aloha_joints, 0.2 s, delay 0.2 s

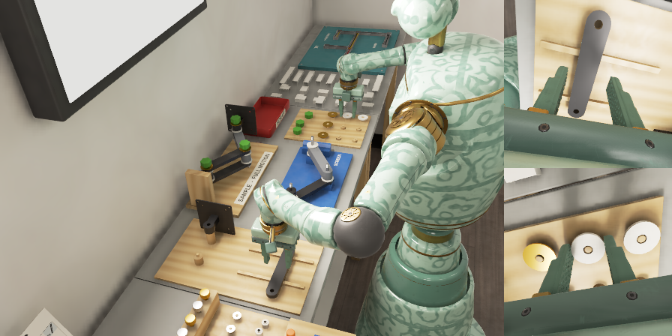R joints 20 67 -27 101 96 -99 -43, 394 -451 20, 0 0 -100, -100 -7 0, 38. L joints 58 86 -74 121 101 -86 -25, 344 410 76, 0 0 -100, 100 6 0, 48. Torso joints 334. Base. Camera -27 1202 1018, 38 -71 -59, -91 -41 -8
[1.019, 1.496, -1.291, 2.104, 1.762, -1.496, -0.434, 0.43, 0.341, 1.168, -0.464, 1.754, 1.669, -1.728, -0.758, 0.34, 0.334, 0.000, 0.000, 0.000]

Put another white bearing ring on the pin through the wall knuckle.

[1.019, 1.496, -1.291, 2.104, 1.762, -1.496, -0.434, 0.43, 0.349, 1.192, -0.462, 1.779, 1.699, -1.744, -0.738, 0.25, 0.334, 0.000, 0.000, 0.000]
